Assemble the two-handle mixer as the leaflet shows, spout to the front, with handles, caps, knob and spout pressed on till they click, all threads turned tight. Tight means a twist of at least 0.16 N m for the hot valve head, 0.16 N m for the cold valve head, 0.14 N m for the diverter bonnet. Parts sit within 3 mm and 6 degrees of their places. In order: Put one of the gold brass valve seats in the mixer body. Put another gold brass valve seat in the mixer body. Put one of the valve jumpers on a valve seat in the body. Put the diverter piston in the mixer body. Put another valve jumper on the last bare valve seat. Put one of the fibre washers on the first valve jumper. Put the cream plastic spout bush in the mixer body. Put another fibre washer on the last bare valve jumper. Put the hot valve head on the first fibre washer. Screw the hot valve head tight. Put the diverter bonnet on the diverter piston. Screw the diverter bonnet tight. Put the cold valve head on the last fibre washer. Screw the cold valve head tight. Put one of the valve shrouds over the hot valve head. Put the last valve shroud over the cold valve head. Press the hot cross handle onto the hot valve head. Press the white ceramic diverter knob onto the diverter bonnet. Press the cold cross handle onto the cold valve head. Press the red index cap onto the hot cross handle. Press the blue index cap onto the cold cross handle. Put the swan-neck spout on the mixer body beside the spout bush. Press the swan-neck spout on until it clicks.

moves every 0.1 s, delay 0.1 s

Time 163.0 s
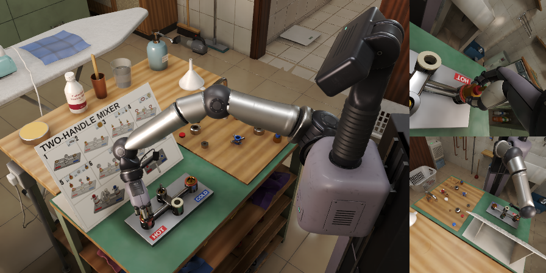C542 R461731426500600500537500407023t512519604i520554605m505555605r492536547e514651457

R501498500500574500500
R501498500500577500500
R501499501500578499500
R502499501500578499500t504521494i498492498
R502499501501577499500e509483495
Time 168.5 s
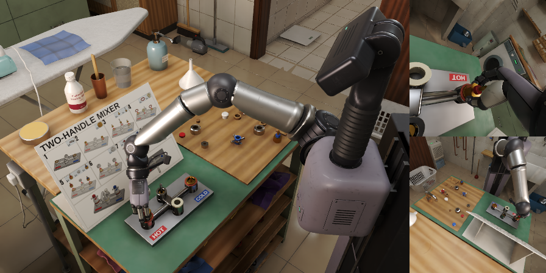C542 R460731426500600500505500400023t512520604i520555605m506557604r492534551e516645458

R501499500500577500500t502518495m499493498r500500498
R501498500500577500500t503519495i499493499r500501498
R501499500500576500500e511484502
R501499500500576500500i499493498
R501499500500576500500r500501499
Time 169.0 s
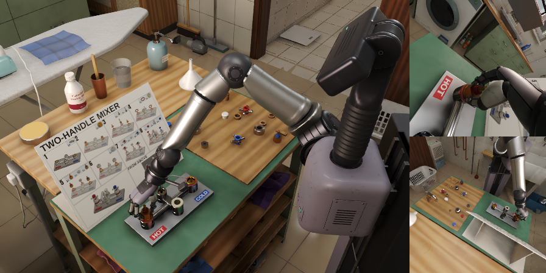C542 R460731426500600500416500445023t512520604i519555605m505556605r492534548e523632462

R501499500501577500500
R501499500501577500500e489505460
R501499499501577500500
R502499499501576500500
R502499499500576500500
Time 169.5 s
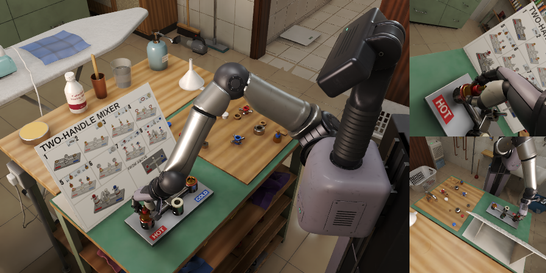C542 R460731427500600499416500554023t513520604i520555605m505556605r492535547e521632451

R502499499500576500500
R501499499500577500500
R501499499500577500500
R501499498500577500500
R501499498500569500500t501513497i499495499m500496499r500501500
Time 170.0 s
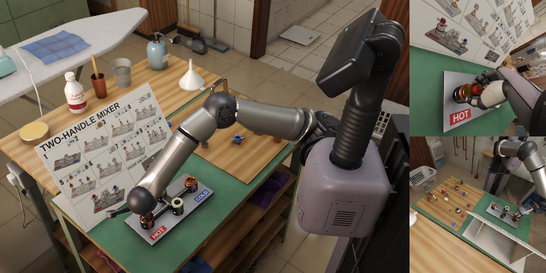C542 R460731427499600500505500600023t513520604i520555605m505555605r492535547e514645439

R502499499500546500500t500503500i500499500m500499500r500501500
R501499499500522500500t500499500i500501500m500501500r500499500
R502499499500506500500t501497500i500502500m500502500r500499500
R501499499500493500500t501497500i500504500m500503500
R500500499500471500500t501496500i500506500m500506500r500500501
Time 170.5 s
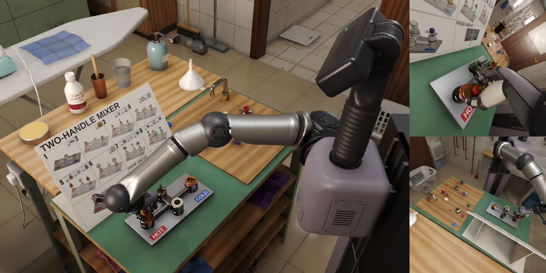C542 R461731427500600500551500586027t513517605i520557605m504557605r492535547e511658435

R499499500500449500500t500497500r500499504e508462509
R500499500500434500500i500504500m501504500r500498505
R501498499500427500500m501502500r500498505
R502499499500425500500r500500505e517454522
R503499498500424499500m500501500
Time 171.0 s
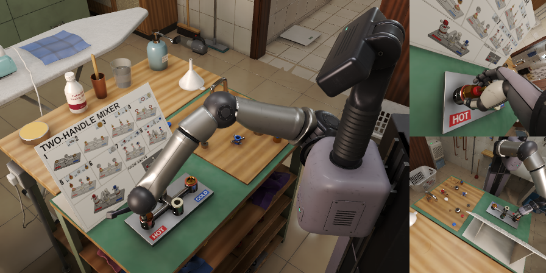C542 R460731427499600500491500600036t513514605i520563605m505563605r492533552e514645439

R503499498500423499500
R503499498500423499500t500501500
R503500497500423499500
R504500497500424499500
R504500498500424499500
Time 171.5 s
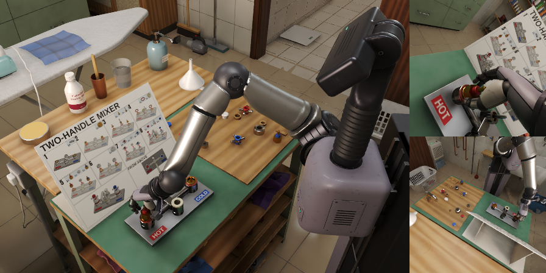C542 R460731427500600500405500532037t513515605i520563605m505564605r492534555e521632451

R503500499499424500500
R502500500499424500500
R502499500500424500500
R502499501500424500500
R502500501500423500500e483527495
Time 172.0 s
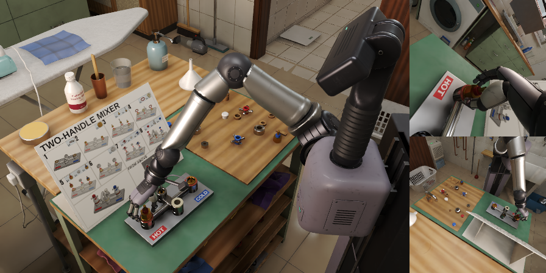C542 R460731426500600500425500434036t513515605i520563605m505564605r492534555e523632462

R502500502500424500500
R502500502500424500500i500496500m500495500
R502499501500424499500m500490500
R502499501501431499500i500496500m500495500
R503499500501452499500i500496500m500495500
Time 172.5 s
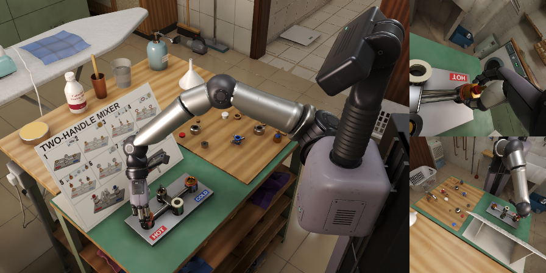C542 R460731426499600500519500402032t513515605i520560605m505558605r492534555e516646458

R503499500i500496500m500497500
Ri500496500m501500500
Rt500503500i500501500m500499500
R501499500500499500500t500509499i500499500m500497499r500500499
Rt500515497i499495499m500493498r500500497
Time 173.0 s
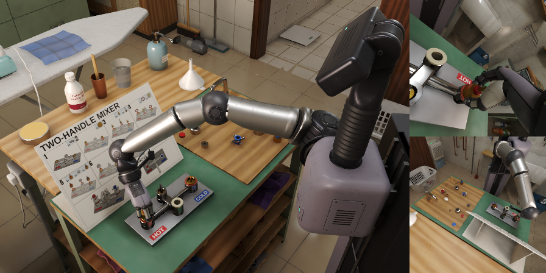C542 R461731426500600500549500413028t513516605i520557605m505557606r492534555e512655453

Rt501516496i499494498m500492497
Rt501514497i499493498m500490497
Rr500500498
Rr500500498
R501499500500516500500r500500498
R501499500500539500500r500500498e510470516
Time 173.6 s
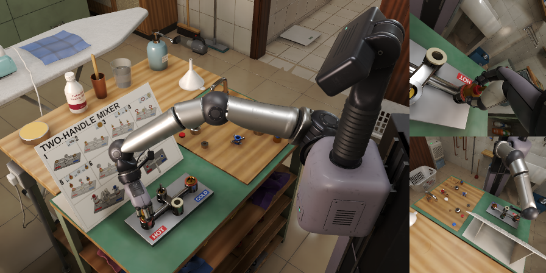C542 R461731426500600500549500413024t513519604i519555605m505556606r492534551e512655453

R501499500500559500500t502514497r500500498
R501499500500571500500t502517496i499493498m499490496r500500498
R501499500500575500500t502519495m499489496r500501498
R501499500500577500500t502520494i499492498
R501499500500577500500
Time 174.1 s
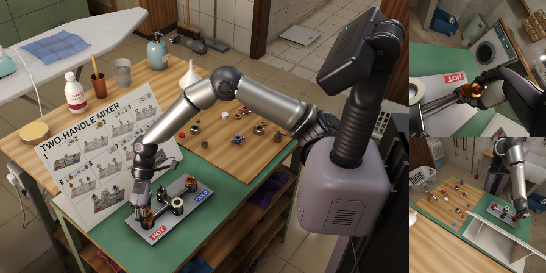C542 R460731426500600500470500405023t513519604i519555605m505555605r492535548e518641460

R501499500500577500500r500501499
R502499500500577500500e509486499
R502499500500576500500
R502499500500576499500
R502499500500576499500e491500465
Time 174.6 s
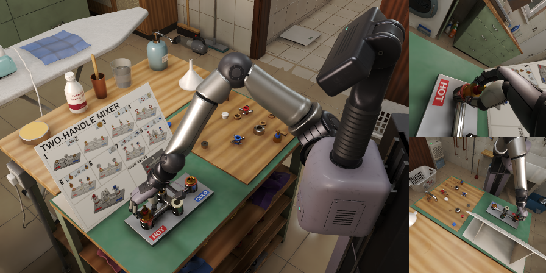C542 R460731427500600499402500479023t513519604i520555605m505555606r492536547e524632461

R502499499501576500500
R502499499501577500500
R502499499501577500500
R502499499500577500500
R502499498500576500500
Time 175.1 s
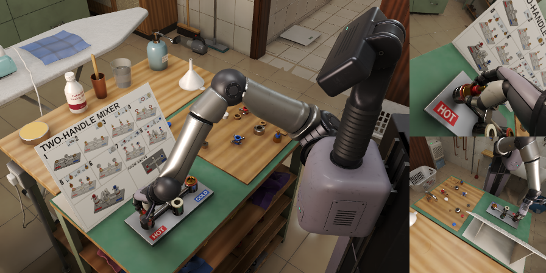C542 R460731427500600500433500574023t514519604i520554605m505554605r492536547e519634447

R502499498500576500500
R502499498500576500500
R502499498500576500500t501518495i499493498m500491496
R501499498500558500500t500508498i500497499m500496498
R501499498t500499500i500501500m500501500
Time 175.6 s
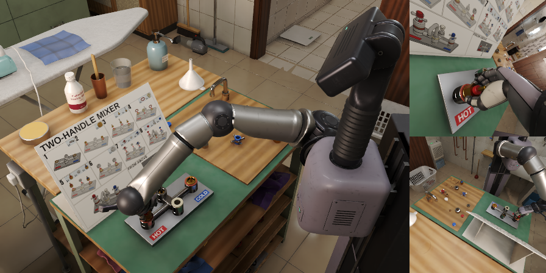C542 R461731427500600500530500596023t513519604i520554605m505554605r492536547e513650437

R501499498499513500500t500498500i500502500m500502500
R501499499499501500500t501497500i500503500m500502500
R500499499500482500500t501496500i500504500m500503500
R500499500500459500500t500495500i500507500m500508500r500499503
R500499499500440501500t499498500r500498505e511456511
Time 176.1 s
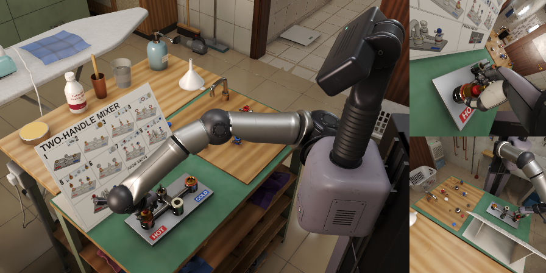C542 R461731427500600500543500590029t514515604i520558605m505557606r492536547e512656435

R501499499500430500500t499500500r500498505
R502499499500425500500r500499505
R502499499500424499500t500501500r500500504
R503499498500424499500t500501500
R503499498500424499500
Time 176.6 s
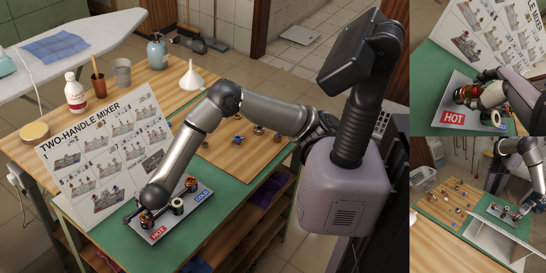C542 R460731427500600500447500585038t513514604i520564605m505564606r492534554e517639442

R503499497500424500500
R504500497500423500500
R504500498499423500500
R503500498500423499500
R503500499500424500500
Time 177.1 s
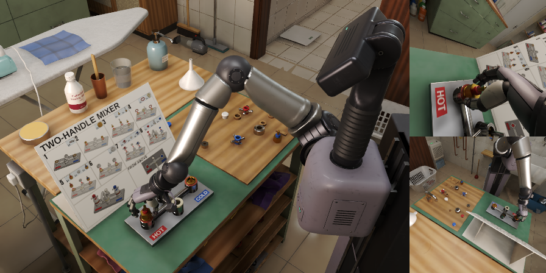C542 R460731426500600500400500496037t513514604i520564605m505564606r492534555e523631457

R502499500500424500500
R501499501500424500500
R501500502500424500500e485525497
R502500502500424500500
R502500502500424499500t500501500i500499500m501498499
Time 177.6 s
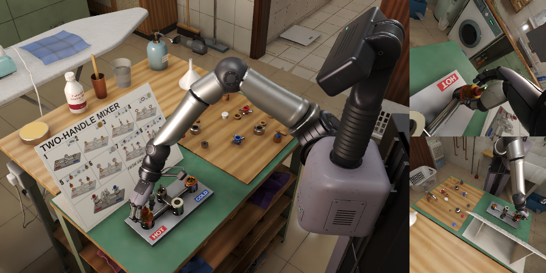C542 R460731426499600500454500411037t513514604i520564605m505564606r492534555e521635462

R502500501501424499500t500510500i500490500m501494499
R503500501501425499500
R503499500500441499500t500504500i500495500
R503498500500464499500t499498500i500501500m500496501
R502499499500483499500m500496501
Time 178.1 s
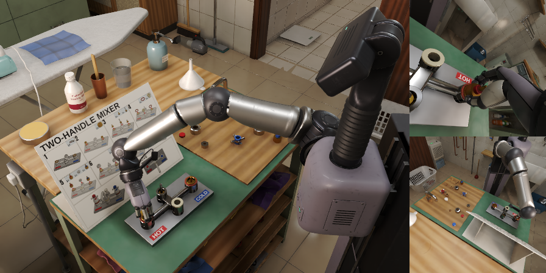C542 R460731427499600500546500411026t514519605i520557606m506559605r492534555e513653455

Rt499501500i500499500m500501500
Rt500510498i499495499m500498498
Rt501514497i499493498m500498498r500500497
Rt500511498i499495499
Rt500511498i499495499m500496499
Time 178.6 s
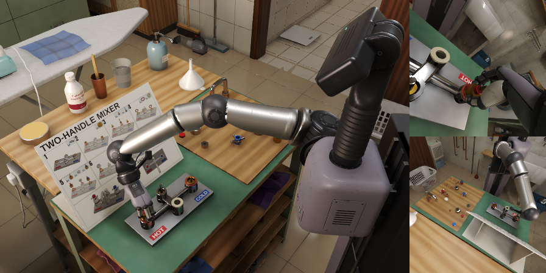C542 R461731427500600500554500416024t514520604i520556605m506558605r492534554e512657452

R501498498500501500500t500513497i499494499m500494499r500500498
R501499498500517500500t501520494i499491497m499491497r500500498
R501499498500539500500t502525491i499489496m499489496r500500498e511467518
R501499498500559501500t502528490i498487496m499488495r500500498
R500498498500570500500r500500498
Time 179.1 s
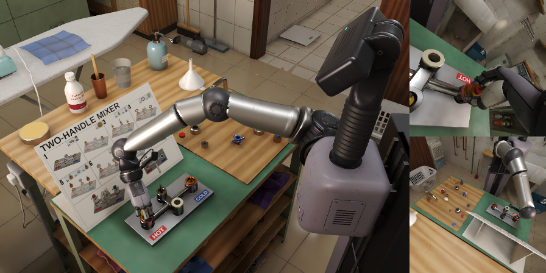C542 R461732427500600500534500406022t514521604i520554605m505556605r492534550e513653455

R500498498500575500500t502527490r500501498
R500498499500576500500
R500498499500577500500m500490496r500501499
R500499500500577500500
R500499500500577500500e510483498
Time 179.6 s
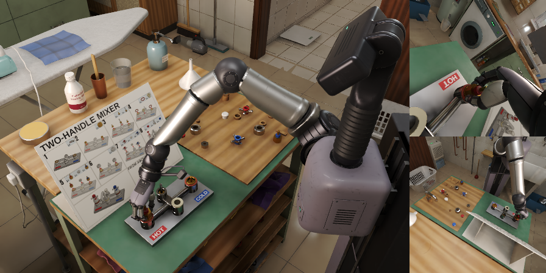C542 R461731426500600500447500415021t514520605i519554605m505555604r492535548e521636462

R500499501500577500500t502528489i499489496r499501499
R501499501500577500500
R501499501501576500500
R501499501501570500500
R501499501501560500500
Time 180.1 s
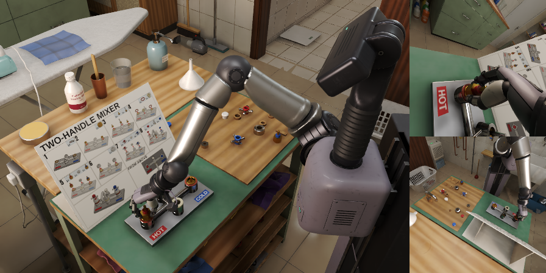C542 R460732426500600499400500504021t513521604i520554605m505556605r491536547e523631457

R502499501501552500500
R502499501501547500500
R502499501501545500500
R502498501500545500500
R502498501500545500500
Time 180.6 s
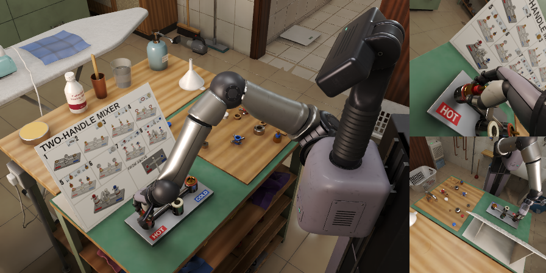C542 R460732426500600500434500575021t512522604i521554605m505557605r491536547e519635445

R502498501500545500500t505526490i497488496m500488495
R503498501500545500500
R504498501500544500500
R504499501500538499500t509526490m499486494
R505499501500530499500
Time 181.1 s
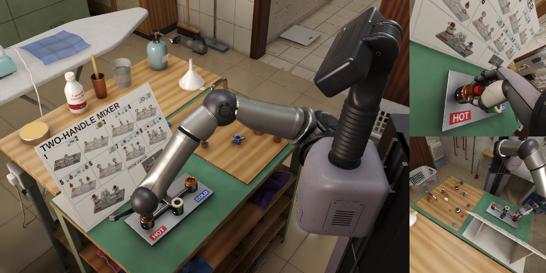C542 R460732426499600500488500599020t509523604i521553605m506558605r491536547e515643439

R503498500500492501500
R503498500500483501500t511526490m498486494
hold
hold
hold
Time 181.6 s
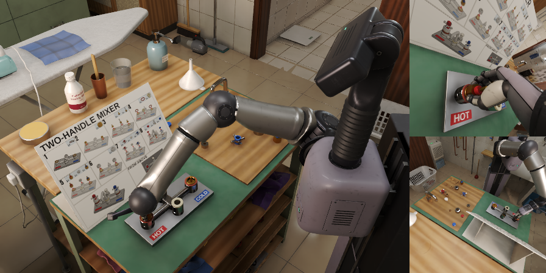C542 R460731426499600500487500599020t512523604i521553605m506557605r491536547e515644439

R501499500500501500500
Rt509525490i497488495
hold
hold
Rt506518494i498492497m499490496
R503498500500499500500t501505499i500498499m500497499
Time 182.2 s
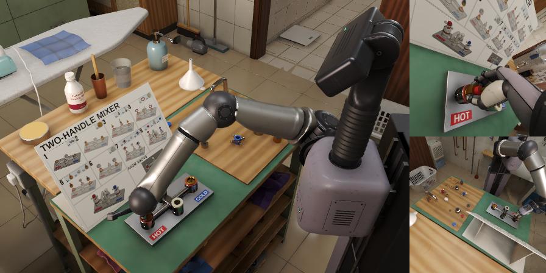C542 R459732426499600500488500599020t513523604i520553605m505557605r491536547e515645439

Rt499499500i500501500m500501500
Rt500498500i500502500m500502500
R502498500500499500500t500497500i499503500m500503500
Rt500496500i499505500m500504500
Rt499492500i499508500m500506500r500499504
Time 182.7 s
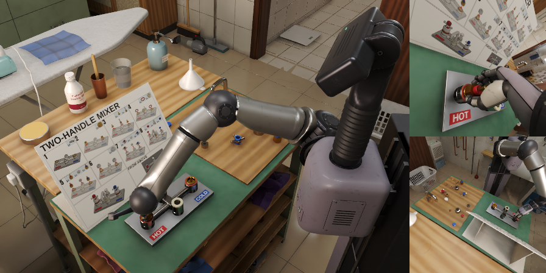C542 R460731427499600500487500599026t513520604i521557605m505559605r491536547e515644439

Rt499494500i499509500m500504500r501498505
R500500499t500497500i500505500r501498506
Ri500501500r500499504
Rr500500503
Rr500500502
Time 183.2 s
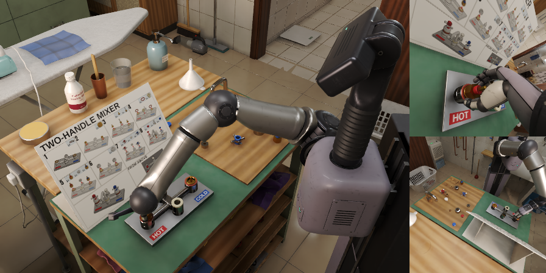C542 R460731427499600500487500599039t513514604i520565605m505565605r492534553e515644439

hold
Rr500500501
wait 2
R501485500
R502471501500499500500
R505462508500492500500
R510462518500485500500i500501500
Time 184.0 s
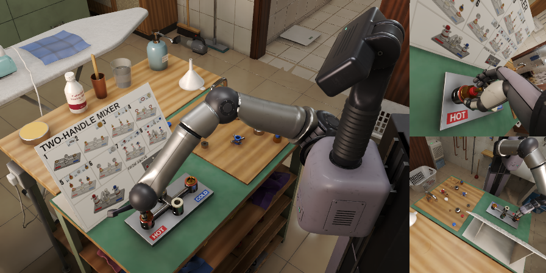C542 R460726427499600499486500599038t513514604i520565605m505565605r492534555e515642440

R517471533500478500500t500506500i500498500m500498500
R523482544500476500500t500502500
R527491552500475500500t500507500i500496500m500497500r500500499
R529496555500474500500t500499500i500499500m500500501r500500501
R530499556500474499500t500498500e536476549
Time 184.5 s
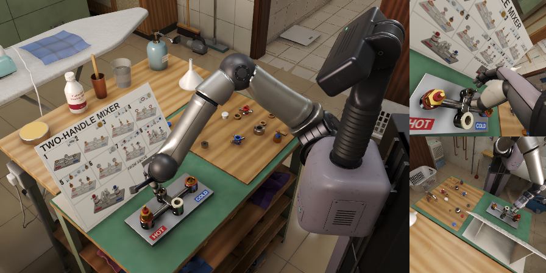C542 R466718440499600500461500592033t513517604i520563605m505563605r492534555e524628454

R531500556500474499500m500501500r500500501e538481549
R531501555500474499500e541487550
R530502555500474500500
R530503555500474500500
R530504555500475500500
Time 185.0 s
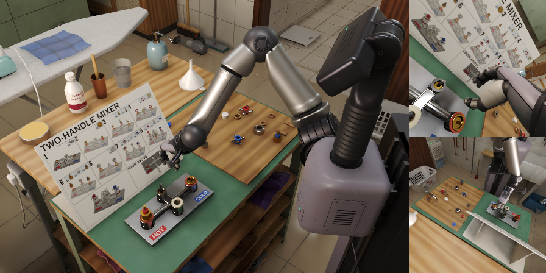C542 R478718465499600499428500570035t513516604i520563605m505563605r492534556e540620474

R530505554500475499500
R530507554500474499500
R530508554501474500500
R530509554501474500500
R529511554501474500500
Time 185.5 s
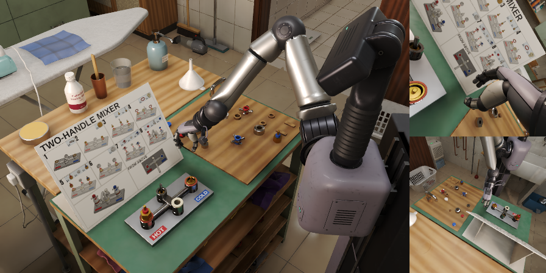C542 R490720487500600499409500541035t513515604i520563605m505563605r492534556e560622491

R528513554500475500500
R527517553500475499500
R526520549500475499500
R521522538501477499500
R516522526501481500500
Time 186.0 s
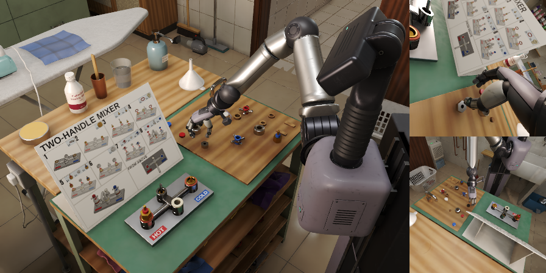C542 R500726508500600499400500507035t513515604i520563605m505563605r492534556e571625497

R509516514501488500500
R504509506500494500500
hold
hold
R500500499
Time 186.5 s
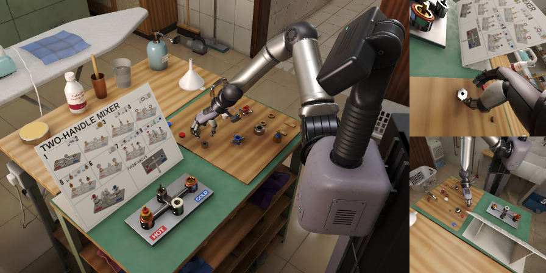C542 R503731513500600500400500493035t513515604i520563605m505563605r492534556e572631502

hold
R500501499
R500510499500501500500
R499520499501502500500
R499527499501503500500
R499528499
R500522499
